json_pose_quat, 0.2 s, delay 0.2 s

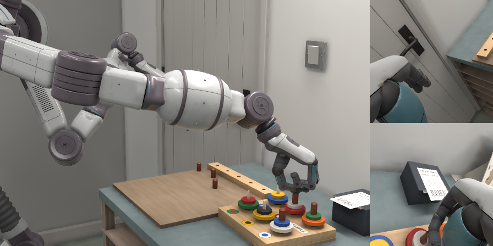R 950 -439 90, 0 -1 -100, 96 -29 1, 0, tips 24 48 133, 28 65 135, 9 54 93. L 559 218 207, 1 0 -100, -100 0 -1, 119, tips 21 13 152, 30 -130 154, 6 -130 154. Base. Camera 634 -1710 571, 2 97 -22, 100 -2 0
{"right": {"position": [0.950, -0.439, 0.090], "rotation": [0.004, 0.803, 0.596, -0.001], "gripper": 0.000, "thumb": [0.024, 0.048, 0.133], "index": [0.028, 0.065, 0.135], "middle": [0.009, 0.054, 0.093]}, "left": {"position": [0.559, 0.218, 0.207], "rotation": [0.003, -0.708, 0.706, -0.001], "gripper": 0.119, "thumb": [0.021, 0.013, 0.152], "index": [0.030, -0.130, 0.154], "middle": [0.006, -0.130, 0.154]}, "base": [0.000, 0.000, 0.000]}

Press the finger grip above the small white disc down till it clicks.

{"right": {"position": [0.949, -0.440, 0.053], "rotation": [0.001, 0.803, 0.596, -0.005], "thumb": [0.025, 0.052, 0.131], "index": [0.029, 0.060, 0.133], "middle": [0.009, 0.053, 0.089]}, "left": {"position": [0.555, 0.219, 0.201], "rotation": [0.001, -0.708, 0.707, -0.001]}}
